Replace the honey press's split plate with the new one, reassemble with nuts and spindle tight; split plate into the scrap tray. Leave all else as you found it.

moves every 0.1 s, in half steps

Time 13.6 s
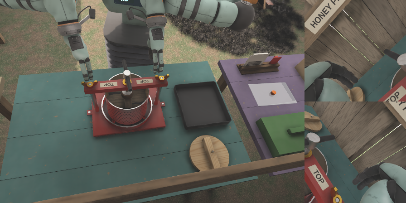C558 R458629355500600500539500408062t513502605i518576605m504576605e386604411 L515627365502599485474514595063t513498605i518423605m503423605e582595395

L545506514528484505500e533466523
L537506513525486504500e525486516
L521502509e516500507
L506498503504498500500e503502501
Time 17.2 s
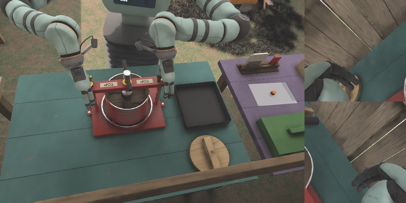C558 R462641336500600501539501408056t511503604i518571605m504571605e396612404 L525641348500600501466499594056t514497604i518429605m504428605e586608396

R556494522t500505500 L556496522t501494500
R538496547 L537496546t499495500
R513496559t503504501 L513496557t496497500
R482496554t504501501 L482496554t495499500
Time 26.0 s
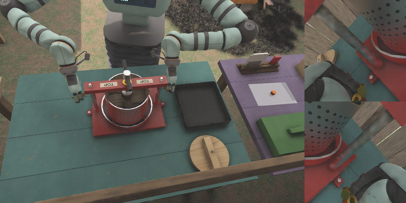C558 R442682359501600501526500404012t513525604i518549605m503550606e377632427 L535683377501600500484500599010t513473604i518453605m502449606e604621409

R501558502i499490496 L501556502
R501538502498502501500m501493497 L501538502
R499528503 L501526502t500485495i500506497m502509495
R499518503t500511497i500494498m501495498 L499516503t500487496i500504498m502509496
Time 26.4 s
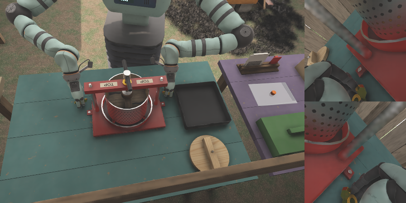C558 R442691359500600500524500403012t513525604i517549605m503550606e379639428 L535691377500600500486500599010t513474604i518454605m503449606e604627411

hold
Lt500486496i499505499m501508497
Lt500484495i499506498m500509496
Lt500483494i499508497
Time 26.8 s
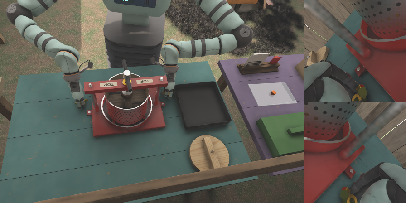C558 R442692359500600500524500403013t513524604i517549605m504550606e379639429 L535691377500600499486501599010t513474605i517454605m503449606e603628411

Lt500482494
Rt500509497i500495498m500496498 L501500502t500486496i500506498m501508497
R501494502t500503499i500498499m500499499 L501498502t500495499i500502499m501503499
R501492502t500499500i500501500m500501500 L501496502t500501500i500499500m500499500
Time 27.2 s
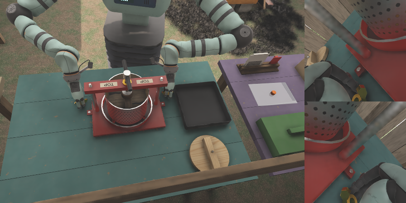C558 R442691359500600500524500403014t513523604i518549605m503551605e379639428 L535691377500600499486501599011t513475605i518454605m503449606e603628411

R501492502t500499500i500502500m500501500 L501494502t500501500i500498500m500498500
R501490502t500498500i500502500m500502500 L501492502t500501500i500498500m500498500
R501472502t500498500i500502500m500503500 L501480502t500502500i500497500m500498500
R499452503t500495500i500507500m500507500 L501464502t500505499i500492500m500494499
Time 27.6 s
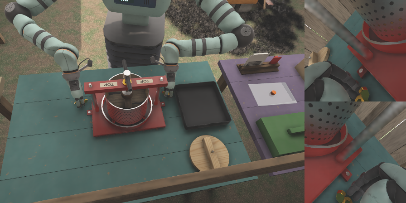C558 R442687359500600500524500403019t512521604i518552605m503554606e378638428 L535689377500600500486501599016t513477605i518451605m503446606e604627411

R499430503501502493500t500490500i500513500m500512500 L501450502499500503500t500510499i500486500m500490499
R498412501503504485500t500486500i500517500m500516500 L501440502499500507500t500514500i500482501m501486500
R497402502505506481500t500484500i500518500m500516499 L502432503500500512500t500517500i500481500m501484500e516452507
R497398502504506479500t500490500i500512500 L502424503497498515500t500512500i500486500e521448513
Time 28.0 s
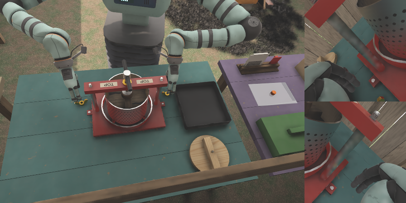C558 R442668359512599502521499402052t512506605i518571605m503571605e375628428 L535675377494600499485501599050t513492605i518430605m503430606e607619412

R496398500503506477500m500506500 L504422503496498518500t500506500e523448521
R496398500505506476500t500499500 L504422503496498518500i500497500
R498398501505508476500 L504422503498498517500m500499500
R504400500503508477500 L504420503498498517500
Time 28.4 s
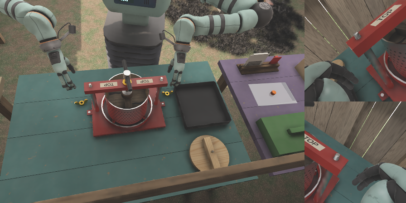C558 R442646359529596504515499401059t512504605i518574605m503575606e371617430 L535658377480598496484501599058t513496605i518425605m504426605e612607417

R534420495504506482500 L504422503497498520500
R565444489503504485500 L503422501497498520500
R585472484503502489500 L501424493496498518500
R595492481 L493432483496498518500
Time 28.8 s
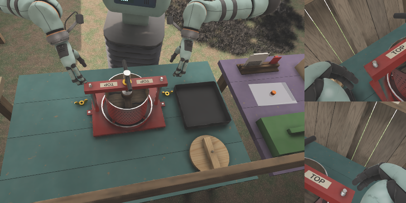C558 R457636356538592506513501401059t512504605i518574605m503575606e377614421 L535642376467594493482501598058t513496605i518425605m504426605e617598424

R598500482500500496500 L479452463497498515500
R596504487 L468476447498498513500
R585518496498502497500 L462496445
R573528503 L465510453498500505500
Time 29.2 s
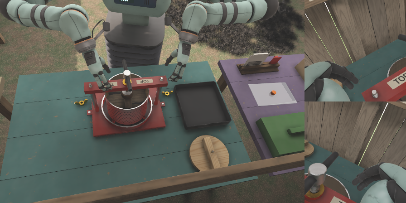C558 R477640353540591505512500401059t512504605i518574605m503575606e390616409 L528638365460591492481500598058t513496605i518425605m504426605e613599418

R561534511 L473520472
R554536515 L481526487
R545534514 L486528496
R533530509 L488526500
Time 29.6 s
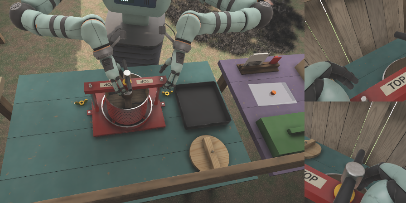C558 R488648356540591505512500401059t512504605i518574605m503575606e399622404 L524644361459591492481500598058t513496605i518425605m504426605e609604413

R522526506 L491522500
R515520506 L492516502
R507510505 L495508503
R502502503500500500500
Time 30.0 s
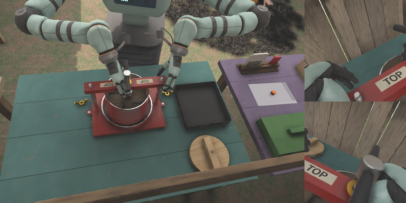C558 R491652356541591505512500401059t512504605i518574605m503575606e402625403 L523647361459591492481500598058t513496605i518425605m504426605e608607412

hold
Rt501501500
Rt501503500i500497500m500497500 Lt500498500i500503500m500503500
Rt500505500i500494500m500495500 Lt500495500i500505500m500505500
Rt500505500 Li500505500m500505500
Rt500505500i500495500m500495500 Lt500496500i500505500m500505500
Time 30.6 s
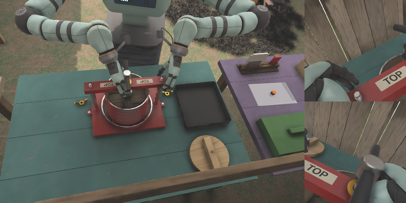C558 R491652356541591505512500401050t513508605i518570605m503571606e402625403 L523647361459591492481500598050t513492605i518430605m504430605e608607412

Rt500504500i500495500m500495500 Lt500496500i500505500m500505500
Rt500504500i500495500m500495500 Lt500496500i500505500m500505500
Rt500504500i500495500m500495500 Lt500496500i500505500m500505500
Rt500504500i500495500m500494500 Lt500496500i500505500m500505500
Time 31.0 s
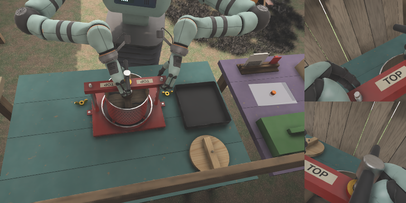C558 R491652356541591505512500401040t513512605i518564605m503565606e402625403 L523647361459591492481500598041t513489605i518435605m504436605e608607412

Rt500504500i500495500m500494500 Lt500501500i500505500m500505500
Rt500504500i500495500m500494500 Li500505500m500505500
Rt500504500i500501500m500494500 Li500505500m500506500
Rt500501500i500501500m500494500 Li500505500m500500499
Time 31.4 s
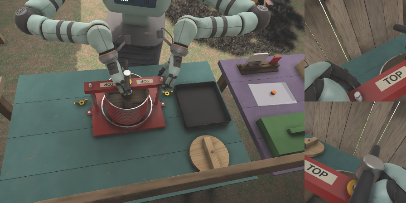C558 R491652356541591505512500401031t513516605i518560605m503558606e402625403 L523647361459591492481500598036t513490605i518441605m504441606e608607412

Rt500499500m500494500 Lt501491499i500504499m500503499
Rm500494500 Lt502473494i499514496m500507497
Rm500494500 Lt504459486i499523491m500513495
Rm500494500 Lt504457482i499526488m500515494
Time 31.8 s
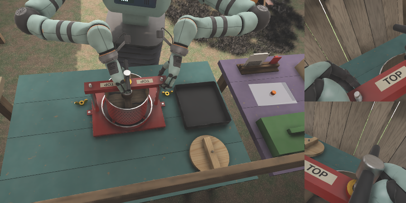C558 R491652356541591505512500401029t512515605i518562605m503551606e402625403 L523647361459591492481500598032t513487604i517442605m504442605e608607412

Rt501508499i500496499m500497498 Lt505457482i499528488m500517494
Rt502520496i500488498m500494497
R499494503t502523494i499487497m500493496 L498494501
R499484503t502525493i499486496m501492496 L499486503
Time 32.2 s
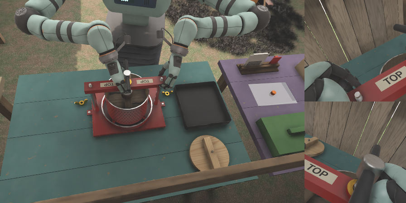C558 R491652356540591505512500401024t512518604i518559605m503550605e402625403 L523647361459591492481500598031t513486604i519443605m503442605e608607412

R499472503t503527491i499483495m501490495 L497474504
R499462503t504531488i500481493m501489494 L497464504
R497454504t505535486i500478492m501488494 L498462505
R497452504t506538482i500476490m501487493 L500462504
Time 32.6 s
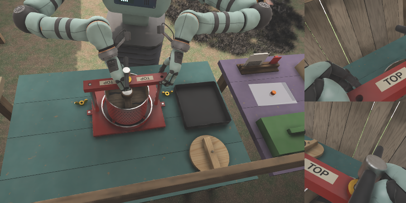C558 R491647356541591505512500401022t512519604i518558605m504550605e402622403 L523641361459591492481500598031t513487605i519443605m503442605e608604412

R497446504t506539481m500486493 L499462503
R499448503i497476490 L499464503
R500456504t505536482 L497470504
R500472504t507532484i495476489 L497480504
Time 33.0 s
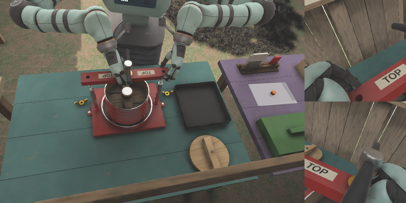C558 R491639356540591504512500401014t510525602i517556604m501548604e402616402 L523634361459591492481500598031t514486605i519443605m503443606e608599412

hold
R498488505t508530486i502479492
L497498504
Lt502466489i498522491m501513494
R499488503 L497496504t500488498i499508498m501505498
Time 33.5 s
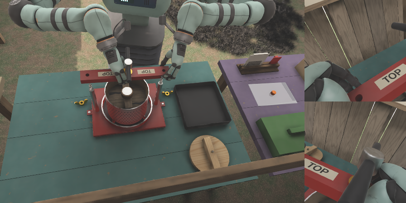C558 R491638356540591504512499401013t511525602i513554603m500548603e402616402 L523634361458591492481499598031t514486604i519442605m503442606e608599412

R499486503 L497494504t500501500i500499500m500499500
R497484504 L497492504t500501500
R497484504t506531485 L500492504t500501500i501499500m499498500
R489484501 L509488509t500502500i500499500m500498500
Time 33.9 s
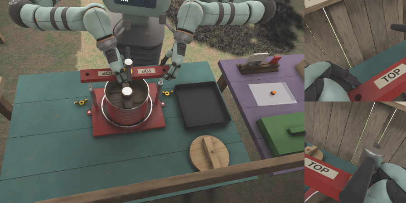C558 R491637356541591505513500401011t512526602i513554603m501547603e402615402 L523633361459591492481500598036t514489605i519440606m502440606e608599412

R481486499 L519482510499502498500t500504500i500495500m500495500
R471484498t505529486i504479491 L517480509496510493500t500506499i499489499m501490499
R464482497 L506484506492520486500t499508500i499483499m501487499
R457482497 L493494504490526483500i498483498m501489499
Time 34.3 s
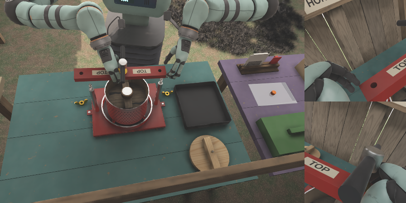C558 R486636355541591505512500401011t513527602i513554603m501546603e398614404 L526630362463593492489504599052t514494604i519429605m503431605e610597415

R454484496 L483500503490528483500i499494500
R452484497t502529487m503490496 L478504501489530481500t500501500i500501500
R450484496 L478504501489530481500i500504501
R451484498 L480502502487530482500t500499500
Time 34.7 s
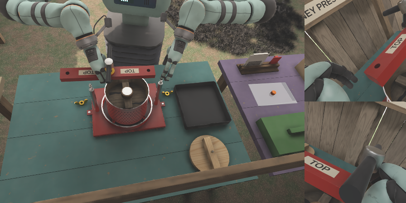C558 R476635353541591505512500401011t512527602i513554603m501547603e391614408 L523631361475596492512511599062t513498604i518423605m504424605e608599412

R451482498 L481502504487530482500
R449486499 L481504504489530481500i500501500
R446486498 L479504503489530481500
R446486498 L479504503489530481500
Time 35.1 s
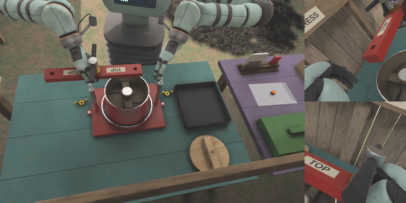C558 R465634352541591505512500401011t512527602i513554603m501547604e384613414 L519633361487598488537516592060t513497604i518424605m504424605e605600409

R446488498 L480504502489530481500
R446488498t502529486i503478490 L481502504490530483500
R447488500e480508522 L481502504490530483500
R447486500e482508521 L481504504489530481500
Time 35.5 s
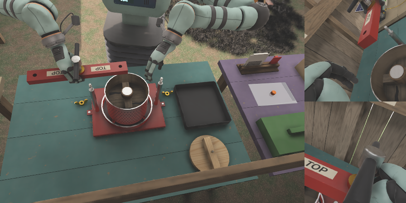C558 R453633351541591505512500401011t510527602i519552603m501547604e378614420 L514634361498598483559515579060t513497604i518424605m504424605e601601406

R449488499t503529487i497482492m503489494e482500521 L481504504489530481500
R448486497t506529487i496485494e482494521 L481504504487530482500
R448486497e484494520 L481506504487530482500
R447486500t507529487i501483493m501487493e486496519 L481506504489530481500
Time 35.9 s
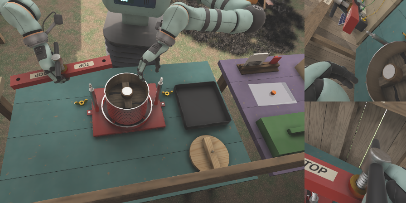C558 R441633350541591505512500401011t509527601i517552603m504548604e374614425 L510636360508596473578511562060t513497604i518424605m504424605e597603403

R449488499e487496519 L479506503489528481500
R451488498e490496515 L470512501490530483500
R453488499i496485493e492496511 L461518499490528483500
R462488501e495498507 L445530496492522486500
